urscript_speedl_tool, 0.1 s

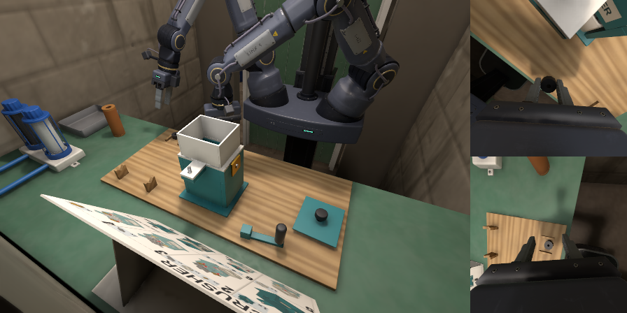R -277 368 772, -31 94 -13, 23 21 95, 54. L -48 434 635, 0 100 -1, -98 -1 -19, 31. Camera 513, -1 63 77, 100 2 0

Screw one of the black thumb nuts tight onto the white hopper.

speedl(in_tool([0.000, 0.000, 0.000, 0.00, 0.00, 0.00]), a=5) # right
rq_move(129) # right
speedl(in_tool([0.071, -0.001, -0.234, 0.03, -0.02, -0.09]), a=5) # left
rq_move(255) # left
